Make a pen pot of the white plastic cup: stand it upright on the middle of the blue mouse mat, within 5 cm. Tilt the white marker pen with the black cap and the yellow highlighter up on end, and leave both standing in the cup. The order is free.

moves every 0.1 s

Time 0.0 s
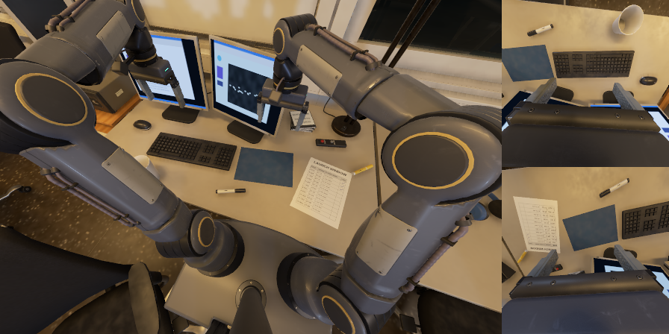C558 R521596350500600500405500532110e553537278 L429590370500600500405500532110e432534292

R501499499 L501499499
L496501496
L489505492
L478511487
L468515483
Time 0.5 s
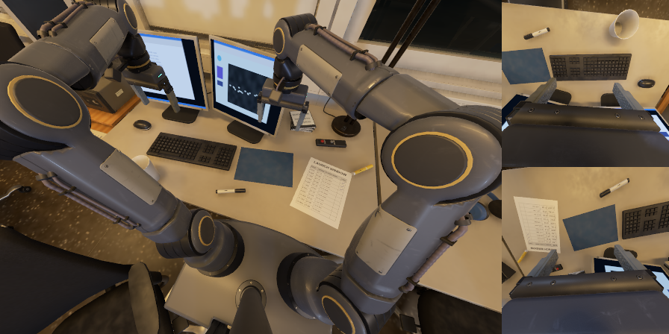C558 R521596350500600500405500532110e553537278 L422594367500600500405500532110e431534289

L460519479
L457522477
L455523475
L453524475
L454525476
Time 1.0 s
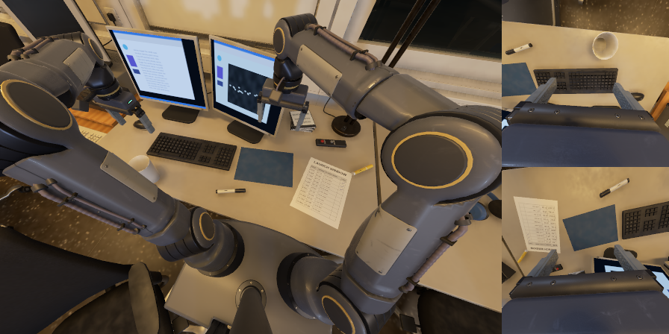C558 R521596350500600500405500532110e554537278 L398607355501600500405501532110e430533285

L458528477
L462534479
L467541482
L478541487
L488539492
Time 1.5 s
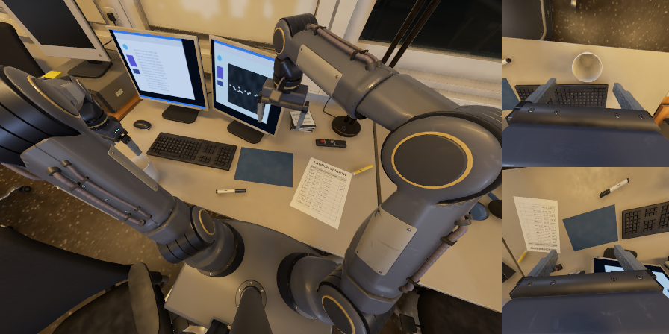C558 R521596350500600500405500532110e554537278 L381626346501600500405501532110e427536290

L495532496
L499524498
L500513499
L501505499
hold
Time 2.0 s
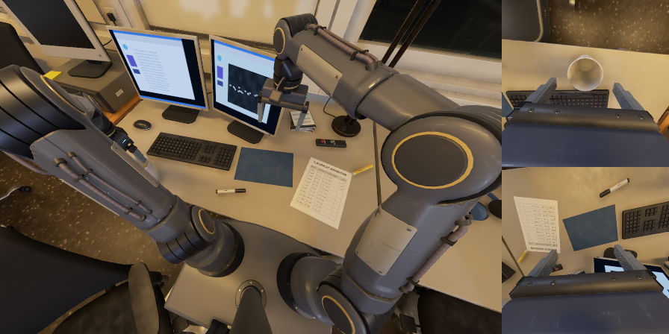C558 R521596350500600500405500532110e554537278 L381636346500600500405500532110e425538295

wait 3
L501498499
L501497498
hold
hold
L501500499
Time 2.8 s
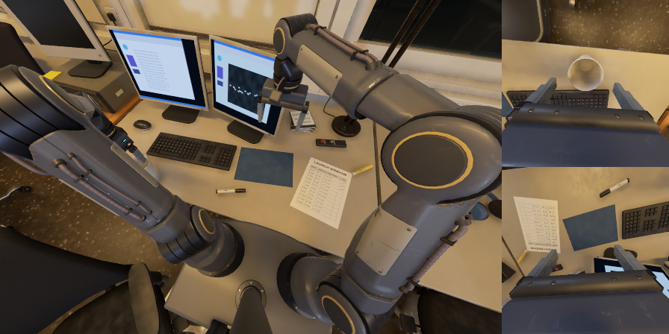C558 R521596350500600500405500532110e554537278 L381635346500600500405500532110e425538294

L501505499
L501512499
L500520499
L500525499
L500525499
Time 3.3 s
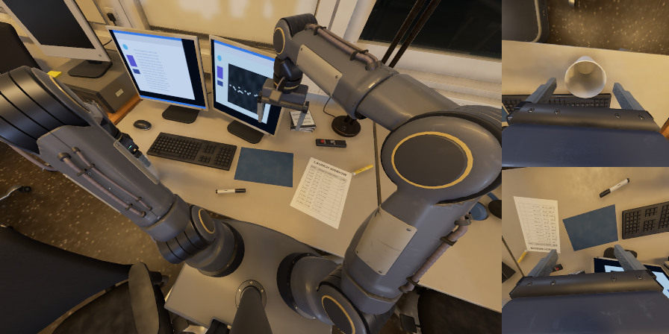C558 R521596350500600500405500532110e554537278 L381645346500600500405500532110e424540298

L501524499
L501520499
L501517499
L501512499
L501509499501499501500
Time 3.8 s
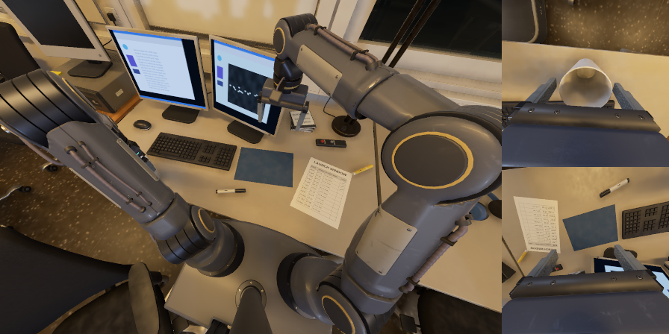C558 R521596350500600500405500532110e554537278 L381655346500600500405500532110e421543303

L500504499
L500501499500500500500
hold
L501499499
R500500498500500500460 L501499499501500500469
R500500498500500500460
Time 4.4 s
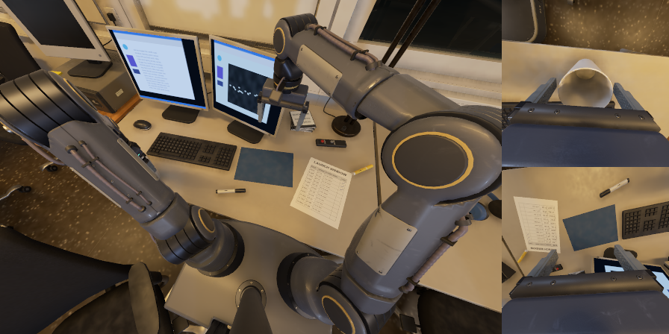C558 R521596350500600500405500532110e554537278 L381656346500600500405500532110e421544303

R500499499500500500460 L500499499500500500500
R501499499500500500460
R501499499500500500460 L501499499
R501499498501500500466
hold
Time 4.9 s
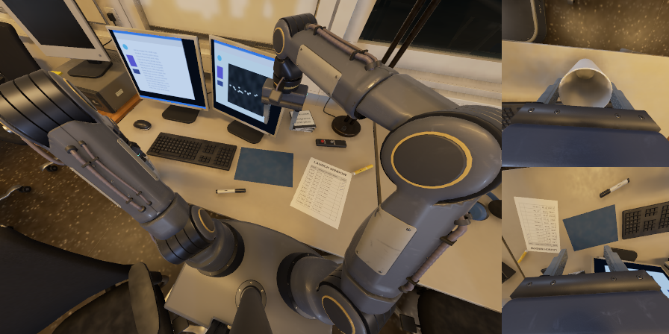C558 R521596350500600500405500532065e554537278 L381656346500600500405500532084e421544303

hold
L500499499500500500493
hold
R502500499 L501497499
R509503499500501500500 L501490499500500500506
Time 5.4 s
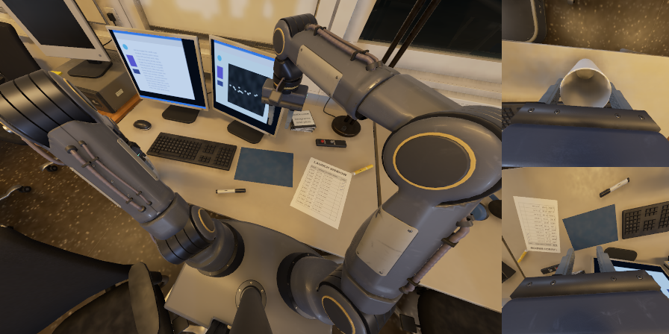C558 R521596350500600500405500532042e554537278 L381655346500600500405500532080e421544303

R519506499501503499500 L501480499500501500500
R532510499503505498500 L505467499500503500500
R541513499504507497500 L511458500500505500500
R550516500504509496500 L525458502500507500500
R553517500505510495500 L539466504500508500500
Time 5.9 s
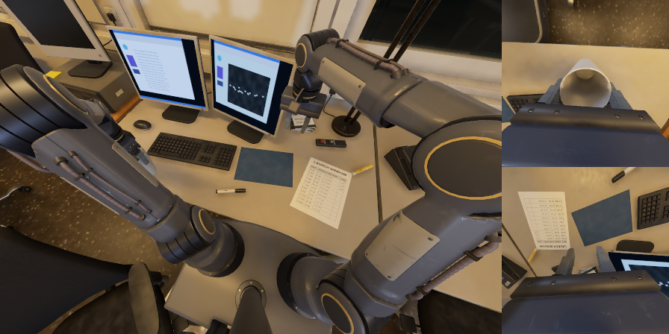C558 R535601350504600504408502540042e560535273 L384641346500600500407500537080e426537294

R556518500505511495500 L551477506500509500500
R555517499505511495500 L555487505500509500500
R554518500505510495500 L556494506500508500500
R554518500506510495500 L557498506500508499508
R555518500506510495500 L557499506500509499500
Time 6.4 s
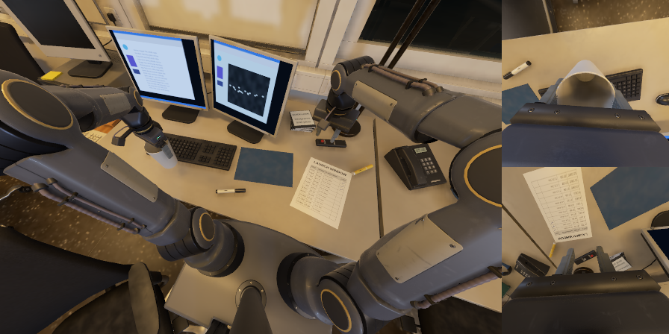C558 R564611351514598511418505557042e568534268 L411632350499600500414499551080e430533285

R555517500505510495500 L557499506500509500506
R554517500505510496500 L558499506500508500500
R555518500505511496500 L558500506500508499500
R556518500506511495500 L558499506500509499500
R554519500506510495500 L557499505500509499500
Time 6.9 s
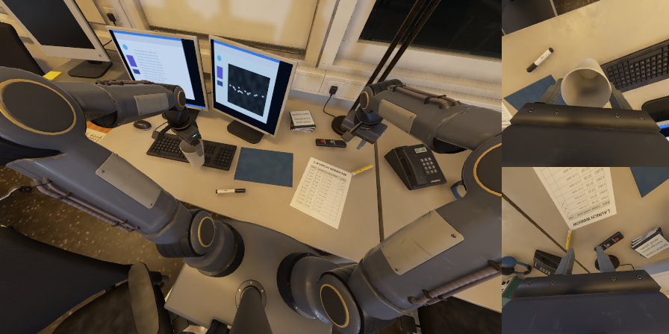C558 R596622351526595517433505574042e573536269 L444632354500600500424500565080e431533288

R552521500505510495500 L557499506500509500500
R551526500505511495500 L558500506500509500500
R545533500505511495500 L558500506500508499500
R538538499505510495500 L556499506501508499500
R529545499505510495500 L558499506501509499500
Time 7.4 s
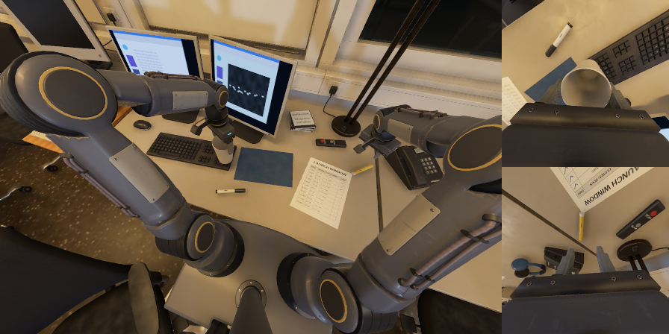C558 R619635352536591519447504585042e577541278 L471632357500600500434500575080e437535300

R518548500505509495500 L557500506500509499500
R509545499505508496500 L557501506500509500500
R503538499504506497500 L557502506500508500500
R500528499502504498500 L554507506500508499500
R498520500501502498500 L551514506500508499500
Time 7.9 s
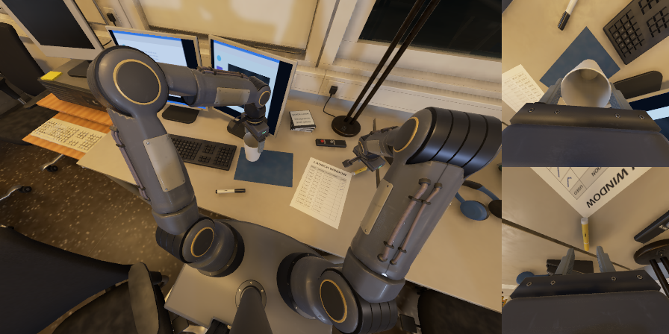C558 R626658351545587520460500591042e572551294 L502633361500600500447500585080e451540315

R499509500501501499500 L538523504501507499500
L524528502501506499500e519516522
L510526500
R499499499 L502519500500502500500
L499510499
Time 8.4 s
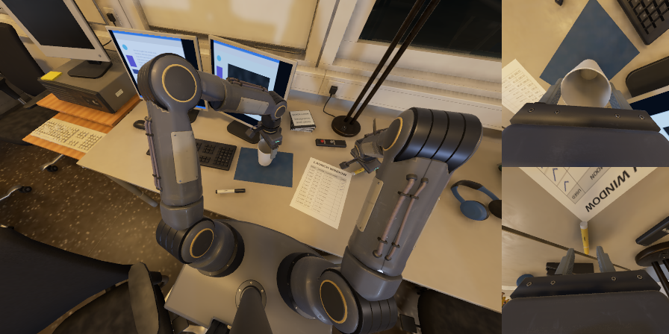C558 R626662352546586520461500592042e570552296 L516646362500600500455500589080e460547325

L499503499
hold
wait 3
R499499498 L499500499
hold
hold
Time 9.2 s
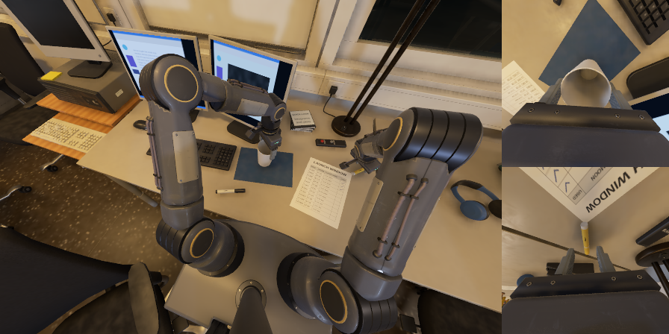C558 R626662351546586520461500592042e570552296 L516648362500600500456500590080e461547325

hold
R500505500 L499504499499500499500
R500513500 L500509498497500498500
R500520500 L500513498496500498500
R500523499 L500512499497500499500
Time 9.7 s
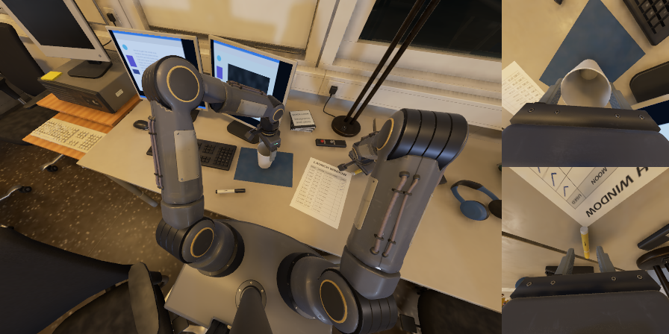C558 R626667351546587520461500592042e569556299 L516651362502600497456504590080e460549327

R500522499 L500511498497500499500
R500518500 L500508498498500499500
R499514500 L500504499499500499500
R499510500
R500505500
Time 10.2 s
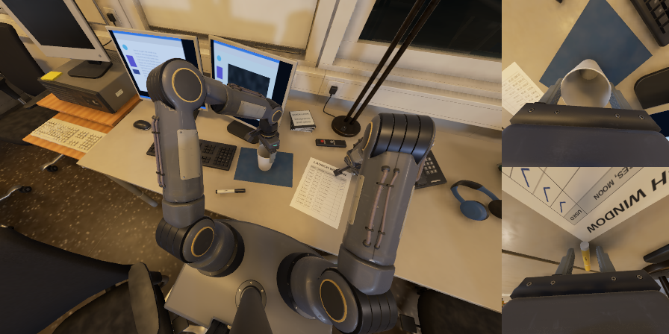C558 R626676352546587520461500592042e568562305 L516654362503600493456507590080e461551329

hold
R500499499
hold
R500499499500501500460 L500502499500500500530
R500499500500501500460
R500499500500500500460
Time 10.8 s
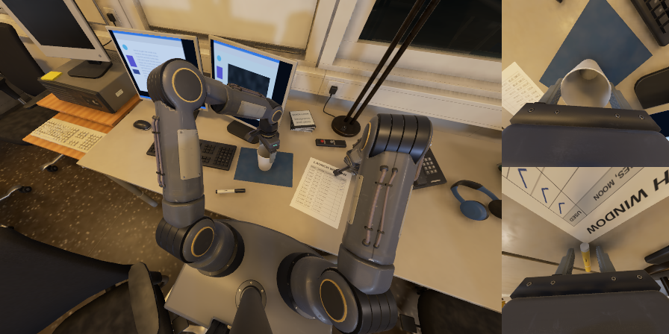C558 R626677352546587519462500592042e568563305 L516654362503600493456508590086e461552330

L499501499
R499499498500500500462
hold
L500499499
hold
R499498500 L500498499
